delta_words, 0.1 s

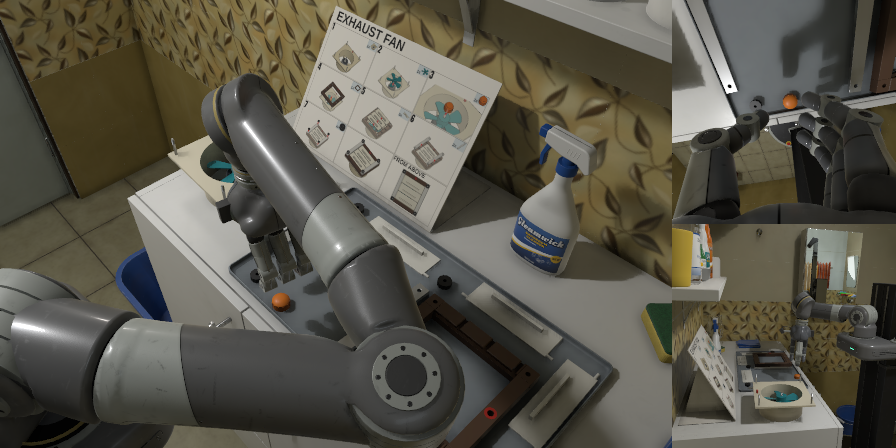R -110 700 618, 5 100 1, 48 -1 -88, 40, tips 0 -33 176, 30 31 178, 0 31 178, -30 31 178. Camera 809, -1 71 70, 100 2 0

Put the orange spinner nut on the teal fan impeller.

R right 4 down 24 near 13 tipnear 3 ccw 1 tipleft 1 open 1t500500500i500499500m500500500r500500500
